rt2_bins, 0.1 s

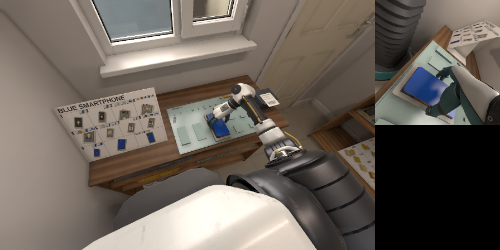R 387 -367 47, 1 0 -100, 11 99 0, 82, tips 15 -2 124, 24 96 125, 6 95 125, -10 41 61, -21 39 55. Base. Camera 64 -33 708, 49 -21 -85, -39 -92 0

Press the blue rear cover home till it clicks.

0 128 127 131 128 128 128 37 128 128 128 128 128 128 128 128 128 128 128 129 128 128 129 128 128 128
